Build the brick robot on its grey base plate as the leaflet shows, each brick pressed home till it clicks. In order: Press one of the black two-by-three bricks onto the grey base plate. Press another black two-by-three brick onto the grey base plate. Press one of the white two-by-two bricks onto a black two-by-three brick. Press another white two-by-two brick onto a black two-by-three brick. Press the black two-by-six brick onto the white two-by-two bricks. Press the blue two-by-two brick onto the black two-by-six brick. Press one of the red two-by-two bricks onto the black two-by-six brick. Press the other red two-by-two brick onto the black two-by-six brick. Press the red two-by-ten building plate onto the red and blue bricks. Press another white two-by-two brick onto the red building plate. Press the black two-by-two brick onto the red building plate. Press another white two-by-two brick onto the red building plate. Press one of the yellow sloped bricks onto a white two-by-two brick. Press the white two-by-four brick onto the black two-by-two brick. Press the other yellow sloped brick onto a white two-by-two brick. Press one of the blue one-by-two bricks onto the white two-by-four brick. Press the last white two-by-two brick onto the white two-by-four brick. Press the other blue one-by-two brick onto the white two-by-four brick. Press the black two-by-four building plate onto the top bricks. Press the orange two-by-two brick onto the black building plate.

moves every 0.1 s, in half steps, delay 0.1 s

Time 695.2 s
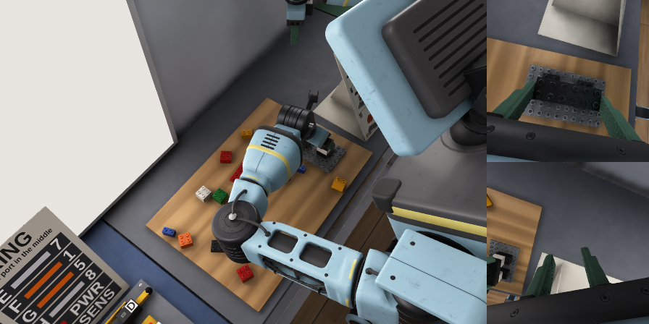C556 R526706489500600500509500600040e598666465 L538738423533585541578500437095e488690330

L500504500500500500510
hold
hold
hold
L499498502
L499488502
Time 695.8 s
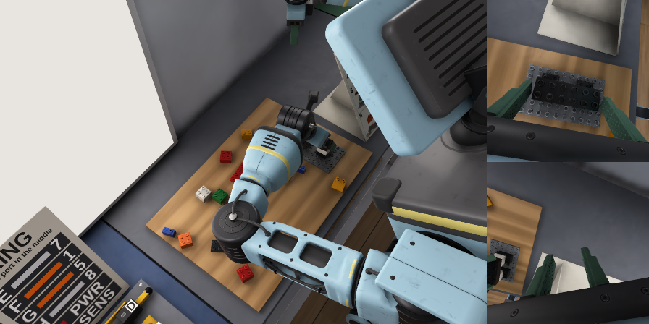C556 R526706489500600500509500600040e598666465 L538738423533585541578500437105e488690330

L498472499
L489456491495496503500
L477448481491492508460
L454458461487488510460
L436478443482486511460
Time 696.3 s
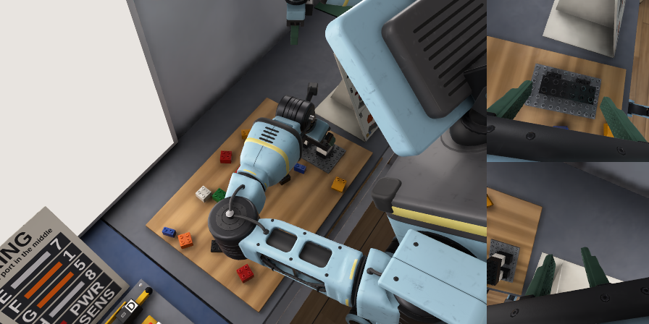C556 R526706489500600500509500600040e598666465 L534728420528588539581500441091e485681328

L427500435482486511460
L425518434481486513473e476478451
L426526432480486512500
L426528432478486510500
L426530432479484509500
